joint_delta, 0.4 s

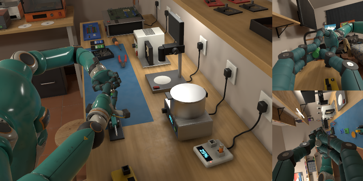R joints 81 102 -54 140 42 12 -120, 419 -77 275, 33 94 -6, -11 -2 -99, 5, tips 0 -12 146, 12 10 147, -12 10 147. L joints 73 66 -48 131 -131 -7 -73, 415 -37 272, 14 -96 23, -96 -20 -22, 5, tips 0 11 145, 12 -10 146, -12 -12 147. Torso joints 393. Camera 389 -846 747, 12 84 -53, 98 -19 -7

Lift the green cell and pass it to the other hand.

R500500500500500500500495t500509495i500492497m500495497 L500500500500500500500495t500499499i500501499m500505498
